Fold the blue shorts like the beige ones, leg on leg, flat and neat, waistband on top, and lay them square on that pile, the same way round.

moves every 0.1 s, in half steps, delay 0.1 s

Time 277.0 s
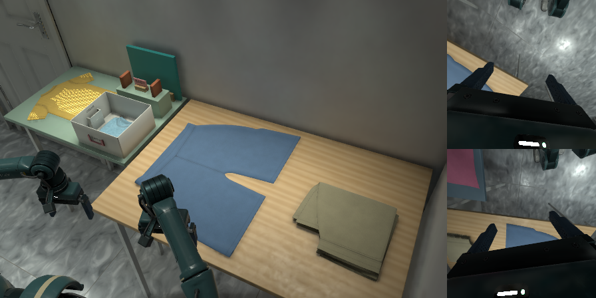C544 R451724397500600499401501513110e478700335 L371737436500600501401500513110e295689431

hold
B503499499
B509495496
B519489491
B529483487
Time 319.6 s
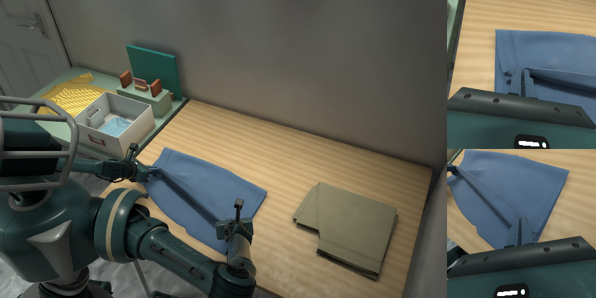C544 R486776450488565575599505512003e489695349 L417779519552563557572503431004e314733496

R489528473501498503500 L486516493498496499500e561370526
R489524477 L485510499e555398510
R495514487 L489504504e537438502
R501504494 L494502504499498502500
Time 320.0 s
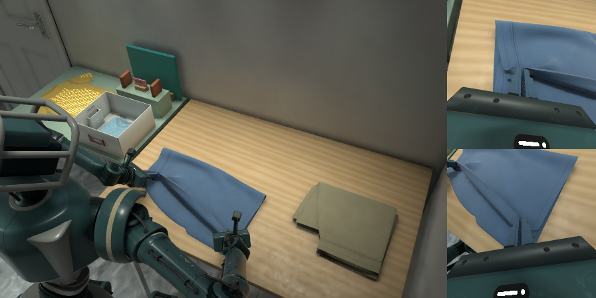C544 R483782445485564575599507514003e485702344 L416782516554562557572502431004e325707502

hold
hold
hold
R503502495498500499510 L496500500497498501510
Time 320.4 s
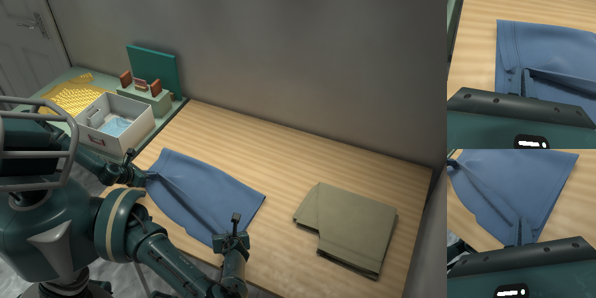C544 R483782445485564575599507514003e484702343 L415782516553563557572502430004e326703502

R503500495498500499517 L493500497496498500516
R501500494 L494500493496500500500
R498500495500500500511 L496500489496502500513
R498498495 L495500491495502502500
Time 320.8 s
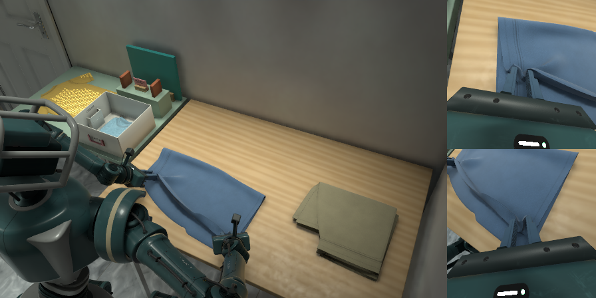C544 R483783444485565575599506514025e484702343 L414782516553564555572501431025e325703502

R497496492500500500511 L494498490493502501511
R498496490 L494498490493502501500
R498496490 L492496489492502503500e484500501
R497490488497500501500 L491490487490500502500e477502502
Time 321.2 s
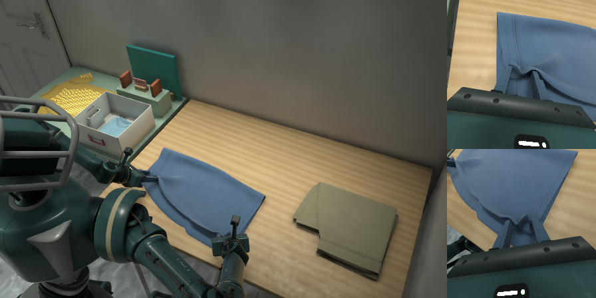C544 R482782442485565575599506514040e482702341 L412782514553567551571498430040e323702502

R496482480493500501500 L488484483488500503500
R495478478493500501500 L486480482486498502500
R495480478494500499500 L487480481486498502500
R497480479494498499500 L485480480488500503500
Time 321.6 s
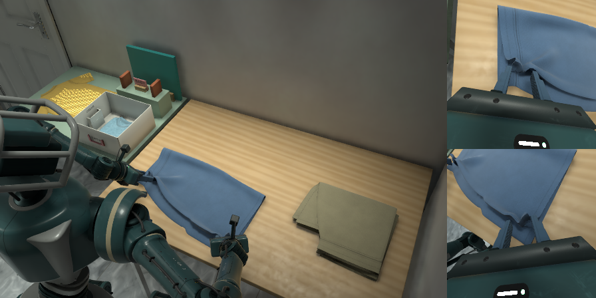C544 R482778438485568572599507513040e479697339 L410779510551573545572493431040e319699502

R497478479493498501500 L486478482487498505500
R499474484492502503500 L490474489487496505500
R502470492490504506500 L494470495486496507500
R503468495489504508500 L495470496485494508500
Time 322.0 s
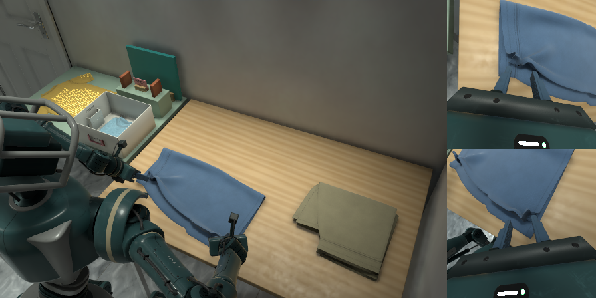C544 R481774434485571569599509513040e476690337 L407774507549578540573489433040e317693502

R503466495489504506500 L495468496487494509500e509452491
R503466495489504506500 L495466496488494507500e507452490
R503468495490504506500e489480499 L495470497488494507500
R502480496 L498482499491498505500
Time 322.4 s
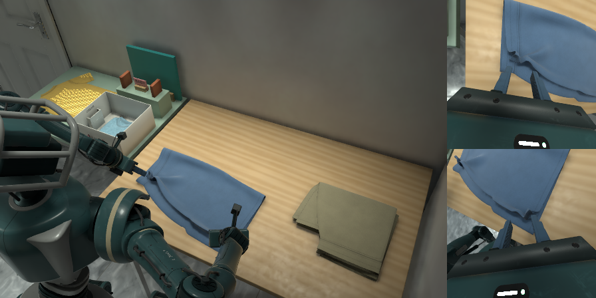C544 R482765432483576562598515508040e475682338 L406766506542585533577486438040e318683500

hold
R499500502500500500500 L500498500
hold
hold
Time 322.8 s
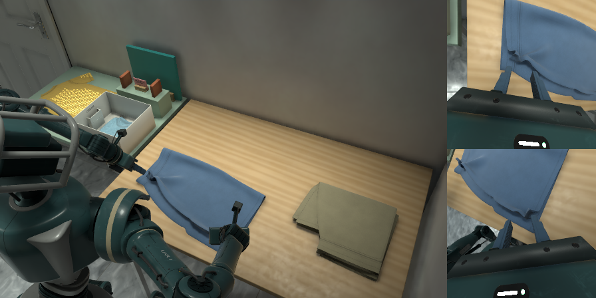C544 R482764432483577561598516507040e474681338 L406765506540586530577486438040e318680499

R501502503495504502500 L500504504495494502500
R502504505489508504500 L501506507490488502500
R501508507484512506500 L504508506488484503500
R501508507481514507500 L504508506487480505500
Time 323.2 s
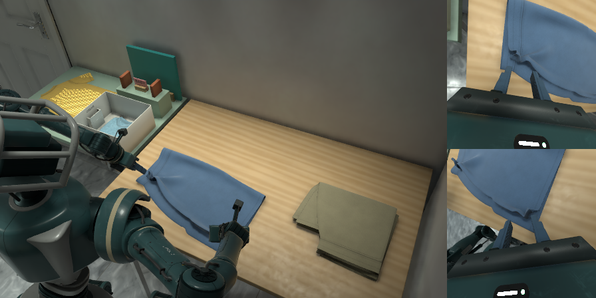C544 R482764433484580558598518502040e476678340 L406766507538588528581484444040e319681500

R501508507481516507500 L505508509484478506500
R503510508480518506500 L506508511482478505500
R502510510478520505500 L506508511481476507500
R501510512477522507497 L506510511483474508497
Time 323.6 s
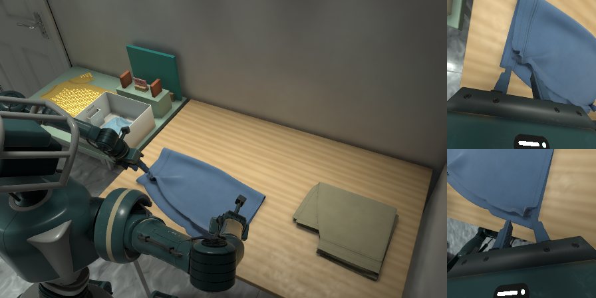C544 R483766434487587547597522487040e482670351 L407767509530593523590481460040e322683500

R502510510476524504500e528482553 L506510510483472508500e527506499
R503512508476524504500e526494548 L506510511482472509500
R502512510477524502500e526502543 L506510511482472509500
R502512510475526501500 L506510511484470510500
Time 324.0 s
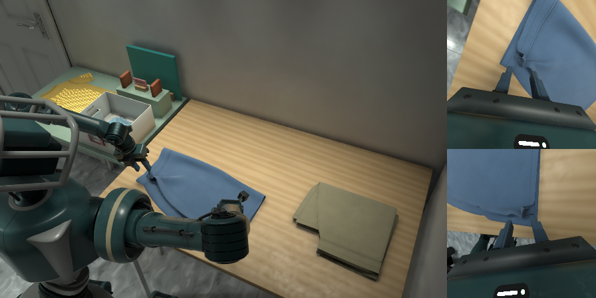C544 R484768436490594532592521467037e489666363 L408770511520597515597483482037e327685500

R505510509476526500500 L506508511486470511500
R505510509478526499500 L506510511487472509500
R505508509480524500500 L506508511489474510500
R503508508480522500500 L506508511489474510500
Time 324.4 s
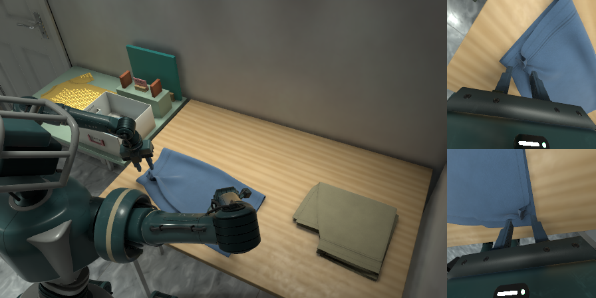C544 R485770438495598519585514449037e494669370 L409771513511599509599489502037e333689500

R503508508481520498500 L506508511490476511500
R503508508484518497500 L505508509491478509500
R502508505486516496500 L503508508494482508500
R503506504488514497500 L502504505495484506500
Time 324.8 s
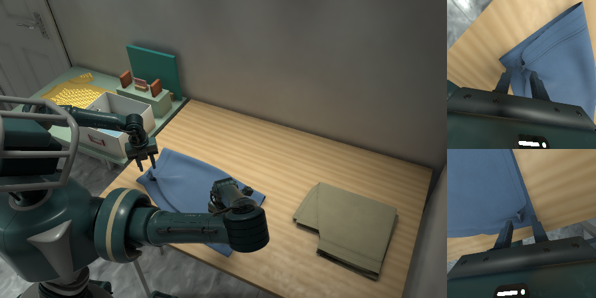C544 R485772440499600504575504434037e499677376 L410773516502600501597498523037e339692499

R501502503 L503502504
R499500502498504499500 L502502501499498502500
R500500500
hold
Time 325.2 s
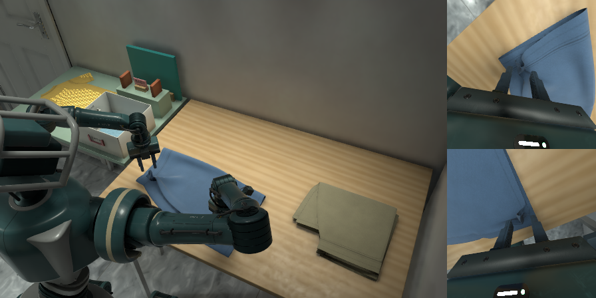C544 R485773441500600500571500430037e501681377 L410774516499600499596501528037e342694498

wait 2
R498506499 L500506500
R498514499 L500512500
R498520499 L500518500
R498520499 L500520500
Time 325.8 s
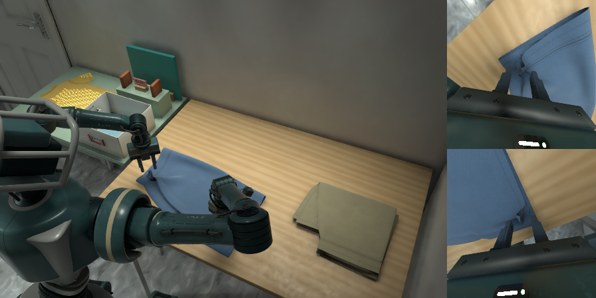C544 R485773440500600500572500430037e501682378 L410775516499600500596501528037e342694498

R497520501 L500520500
R497522501 L500520500
R498520499 L500518500
R498516499 L500516500
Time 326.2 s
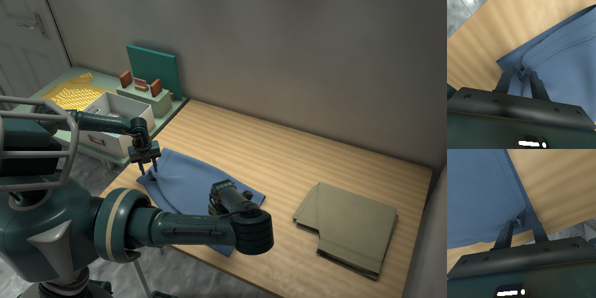C544 R485779440500600500572500430037e503685379 L410780516499600499596501528037e343697498

hold
R500502500
R500500500500500500493 L501500498500500500493
hold
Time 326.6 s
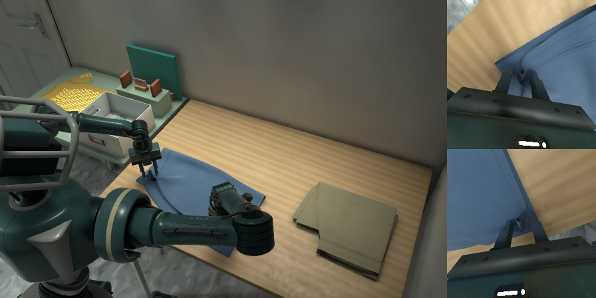C544 R485781440500600500572500430037e503687380 L410782516499600500596501528037e343698498

hold
hold
R500500500500500500494 L500500500500500500494
hold
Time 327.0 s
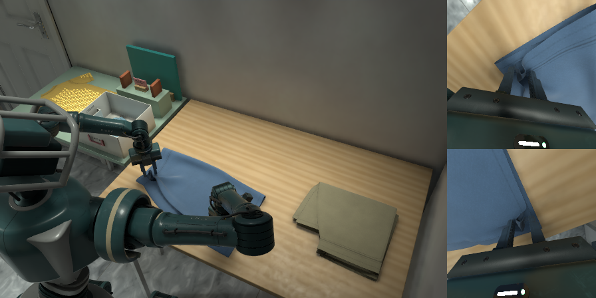C544 R485781440500600500572500430030e503687380 L411782516499600500596501528030e343698498

R500500500500500500494 L500500500500500500494
hold
R500500500500500500494 L500500500500500500494
hold
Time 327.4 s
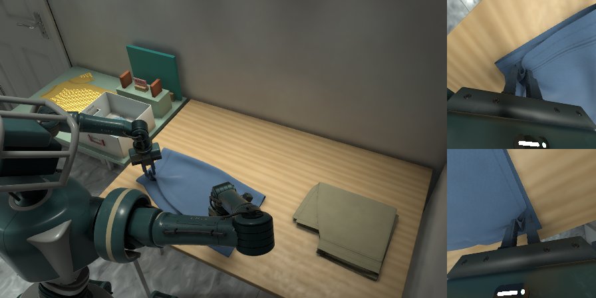C544 R485781440500600500572500430018e503687380 L411782516499600500596501528018e343698498

hold
hold
R500500500500500500496 L500500500500500500496
hold
hold
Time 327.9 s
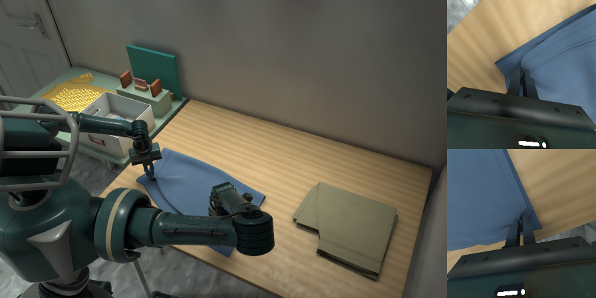C544 R485781440500600500572500430006e503687380 L411782516499600500596501528006e343698498

hold
R500500500500500500495 L500500500500500500495
hold
hold
hold
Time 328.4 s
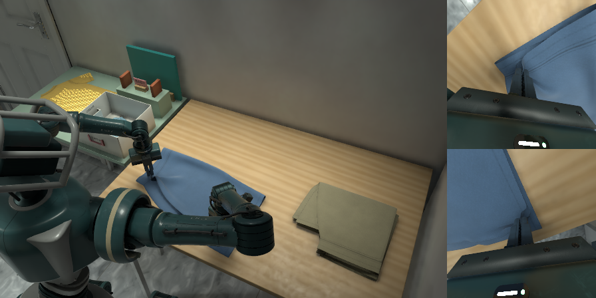C544 R485781440500600500572500430003e503687380 L411782516499600500596501528003e343698498

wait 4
R503498499502510501500 L497500501500492496500
R504498495504522502500 L493498501500484491500
R504498495505528503500 L490498502500482491500
R504498495506528501500 L492498503500482491500
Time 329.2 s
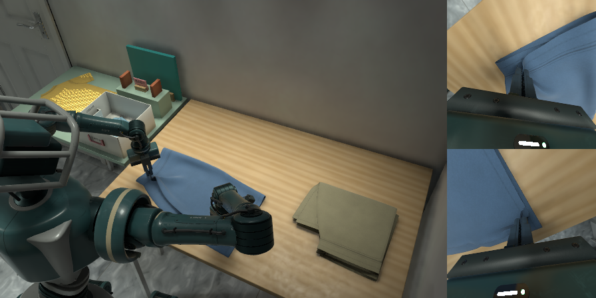C544 R485781440500600501566501425003e502685379 L410782516502600500594498533003e341698499

R506500496506526501500 L493498501500482491500
R504500495506526501500 L491498500502482492500
R505498494505528503500 L491498500502482490500
R503498493505526503500 L491498500501482489500
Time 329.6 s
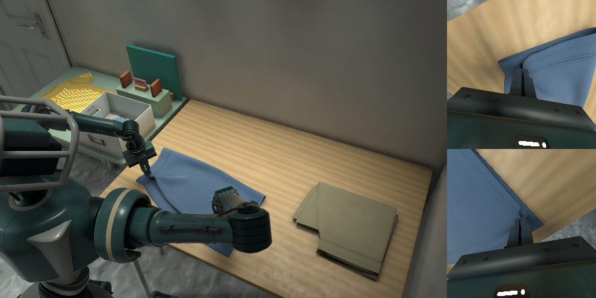C544 R486780439500600507547506412003e501681378 L408781517510600501588491547003e335696500

R503500495508526502500 L491500500501484489500
R503500495508526502500 L491500500501484489500
R503500495508524502500 L492500498501484489500
R501500494509524504500 L494500499501484489500
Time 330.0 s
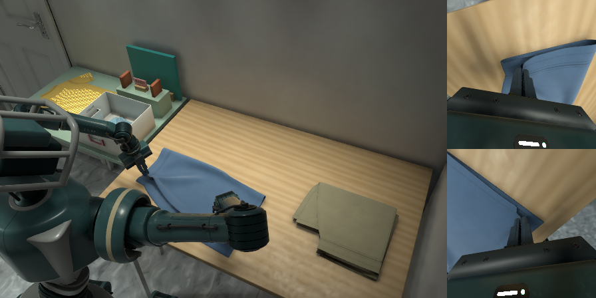C544 R487780438500599513529512405003e499677376 L406781517518598504580483557003e329695501

R501500494509526504500 L494500499501484489500
R503498493509526504500 L491498500501484489500
R501500494509524504500 L492500498499486488500
R501500494509524504500 L492500498500486487500
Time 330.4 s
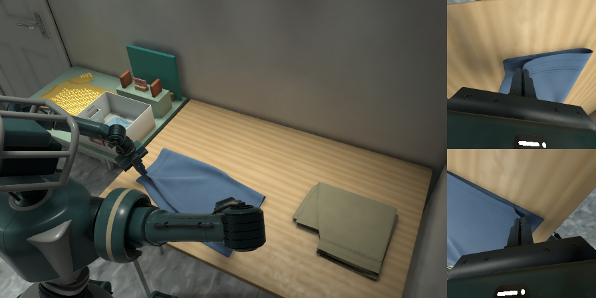C544 R488780436500598519513518403003e498674374 L405781517524597506573477565003e324693502

R501500494511524505500 L492502498501486487500
R500500491512524503500 L492500498501486487500
R498502490512522503500 L493500497501486487500
R498502490513522506500 L490500498501486487500
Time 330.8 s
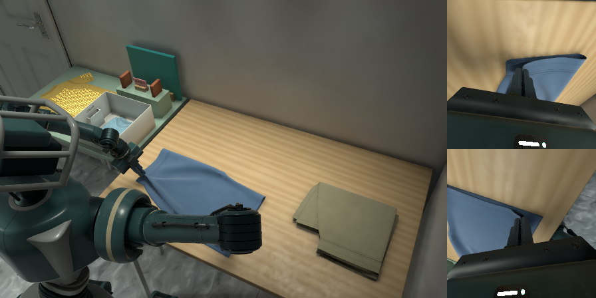C544 R488780435502596526494527404003e496672371 L403781516533594509563471572003e319693502

R501502489513524506500 L491502496502486486500
R501502489515522505500 L493502497502488486500e464522501
R498502490515522505500 L494502495502488486500e460540501
R496502489514522507500 L491502496502488486500e454542498
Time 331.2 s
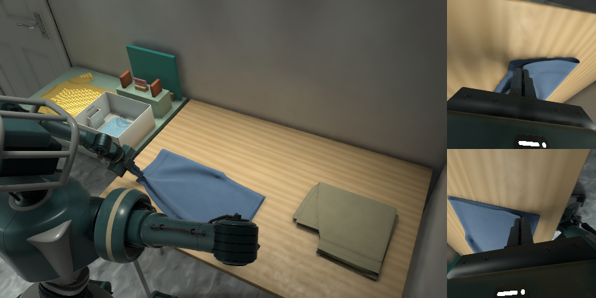C544 R487781432503593538475537411003e493673365 L401781515542589515551463577003e313694502

R497504488514520507500e488510479 L491500496505488485500e453544496
R498504486517520506500e475530444 L493500497505488485500e452552493
R498502486517520506500e465546424 L493502497503488484500e454556489
R496502489516518508500e464546432 L491504496502490486500e458554487
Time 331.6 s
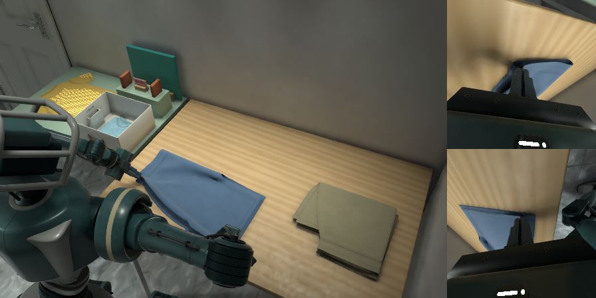C544 R486782430506587548460546421003e490677356 L400782514551583521539455580003e303704501

R497502492511512505500e478524463 L494500499502494490500e474534490
hold
hold
hold
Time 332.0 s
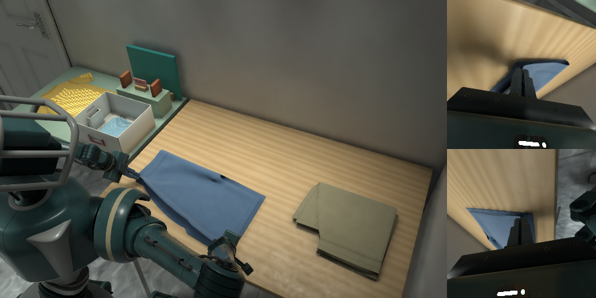C544 R486782429507584554453550427003e485683346 L399782514555580524534452581003e297711499

R501500498
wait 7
R508488511497500501500e505490509 L503494508
R516476523495500502500e510480520 L507488514e503500499
R519470529493500501500e516470532 L509482519501500503500e504506500
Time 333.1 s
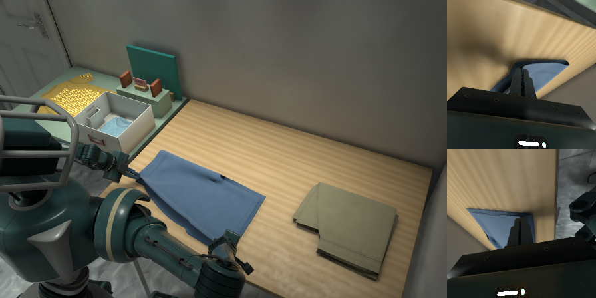C544 R486781429506585553453549427003e485682347 L399782514555580524534452581003e298711499

R520466534495500502500 L509480522e504510500
R522462537495500502500 L512478526501502503500e506508501
R525458541493500501500 L511476527499502502500e510500502
R526454543493500501500 L514474527498502504500
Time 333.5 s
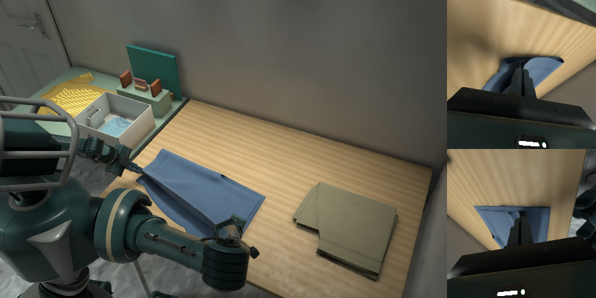C544 R490775435505587549453546424003e488675355 L401778518554581524535453581003e299713499

R527452546492498503500 L516472527
R530450549492498503500 L517470530501502503500
R531448552492500503500 L514472531501502503500
R531446552492500503500 L516470532500502504500
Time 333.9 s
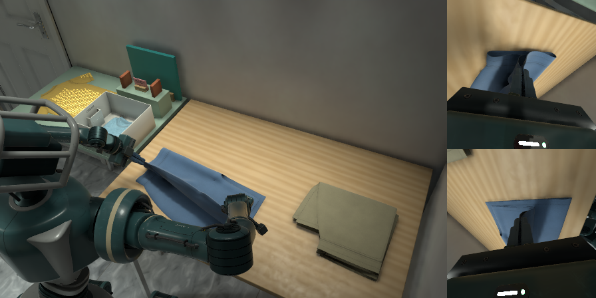C544 R497764446503590543453539421003e491673361 L405772525552582522538454581003e303710501

R531444552490500502500 L518468533
R532442555490500502500 L520468534498502504500
R534444556490500502500 L518468533
R534444556489500504500 L518468533501502503500
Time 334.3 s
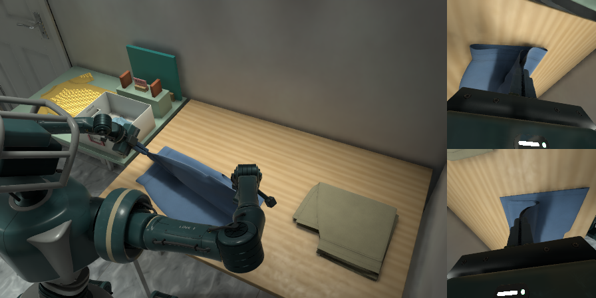C544 R503751458501593537453533418003e496679366 L408765532550584521540456580003e308706502

R534444556489498504500 L520468534501502503500
R534444556490498502500 L520468534500502504500
R533444553491500500500 L520468534500502504500
R534446549492502503500e514620615 L518470533
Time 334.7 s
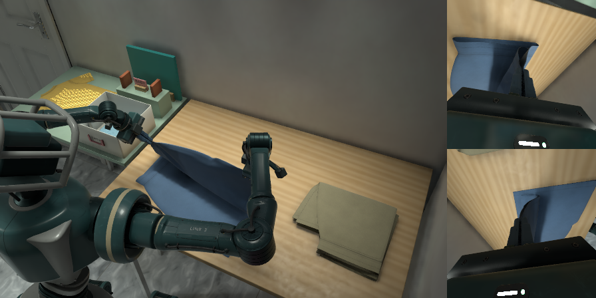C544 R510739470497595530454525415003e504695380 L412758538548585520543458580003e314704502

R532450548490502502500e501578624 L517470530499502502500
R527450550490500502500e494530616 L517470530500502504500
R524450549491498500500e492492602 L516472527
R523452546491498500500e489470583 L516474527501502503500
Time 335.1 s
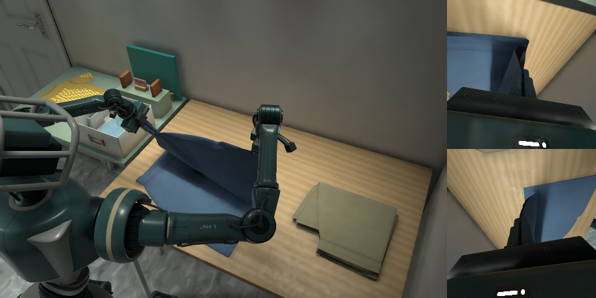C544 R517728481494597524453518414003e505713405 L416752545546587518545459579003e322701502

R522456543491498500500e487458574 L514476527
R521458541493500501500e486450562 L513476524499502502500
R520462538494500499500e485450555 L512478521
R518466533496500500500e480450548 L514482518501500503500
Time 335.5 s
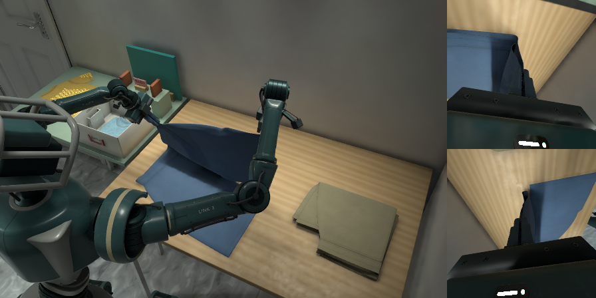C544 R521718490492598517454512412003e503704422 L419747550545588517547461579003e330700501

R514472527496500500500e482454538 L510486516
R508482515 L506490510501500503500
hold
hold
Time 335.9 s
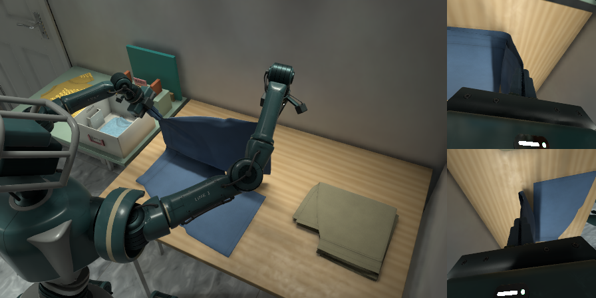C544 R524712496492599514454509412003e499695430 L422744553544588517548461579003e336698500

hold
hold
hold
hold
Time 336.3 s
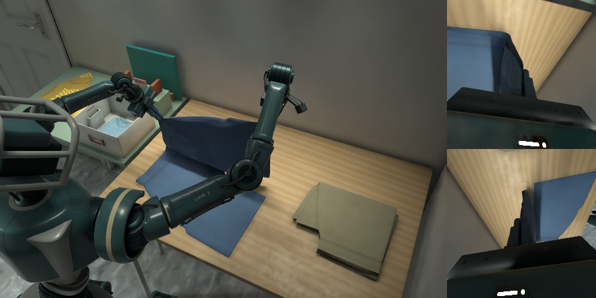C544 R524712496492599514454509412003e499695430 L422743553544588517548461579003e336698500

hold
hold
hold
hold
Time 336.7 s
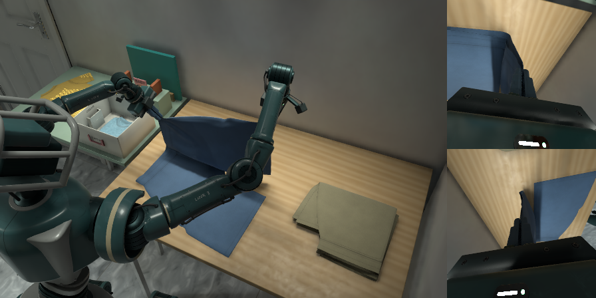C544 R524712496492599514454509412003e499696430 L422743553544588517548461579003e336698500

hold
hold
hold
hold
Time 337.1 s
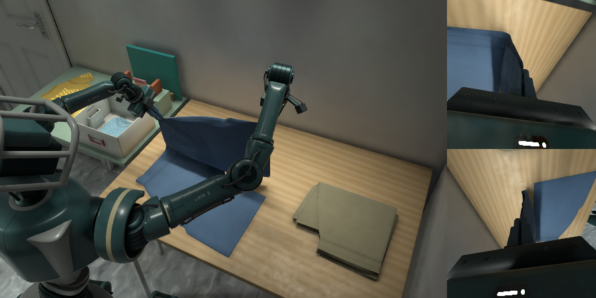C544 R524712496492599514454509412003e499696430 L422743553544588517548461579003e336698500

hold
hold
hold
hold
